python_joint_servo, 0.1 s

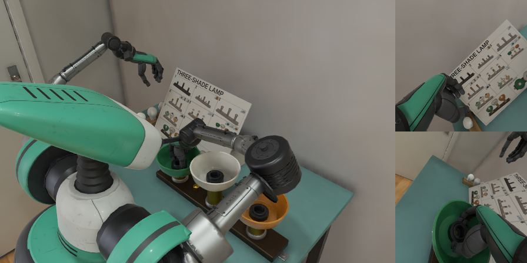R joints 121 11 -110 101 96 -37 23, 416 158 95, -1 -1 -100, 37 93 -1, 47, tips 16 16 124, 25 78 125, 6 78 125, -10 41 57, -22 41 52. L joints 116 82 -82 92 96 -70 -4, 538 430 273, 15 -3 -99, -96 25 -15, 27, tips 15 -25 125, 21 -68 125, 4 -67 125, -13 -68 122, -27 -71 109. Torso joints 226. Base. Camera -137 -504 823, 57 59 -57, 71 -71 -1
right.servo_j([2.116, 0.195, -1.927, 1.766, 1.675, -0.638, 0.404])
right.gripper.move(0.047)
right.move_thumb(0.016, 0.016, 0.124)
right.move_index(0.025, 0.078, 0.125)
right.move_middle(0.006, 0.078, 0.125)
right.move_ring(-0.010, 0.041, 0.057)
right.move_little(-0.022, 0.041, 0.052)
left.servo_j([2.030, 1.425, -1.435, 1.606, 1.677, -1.220, -0.062])
left.gripper.move(0.027)
left.move_thumb(0.015, -0.025, 0.125)
left.move_index(0.021, -0.068, 0.125)
left.move_middle(0.004, -0.067, 0.125)
left.move_ring(-0.013, -0.068, 0.122)
left.move_little(-0.027, -0.071, 0.109)
torso.move(0.226)
base.move(0.000, 0.000, 0.000)

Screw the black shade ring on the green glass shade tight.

right.servo_j([2.186, 0.137, -1.947, 1.836, 1.376, -0.770, 1.062])
right.gripper.move(0.033)
right.move_thumb(0.016, 0.035, 0.121)
right.move_index(0.023, 0.065, 0.124)
right.move_middle(0.006, 0.068, 0.122)
right.move_ring(-0.010, 0.042, 0.056)
right.move_little(-0.021, 0.041, 0.052)
left.servo_j([2.034, 1.420, -1.433, 1.603, 1.675, -1.224, -0.059])
left.move_thumb(0.015, -0.025, 0.124)
left.move_index(0.021, -0.069, 0.125)
left.move_ring(-0.013, -0.069, 0.122)
left.move_little(-0.027, -0.070, 0.109)
torso.move(0.224)
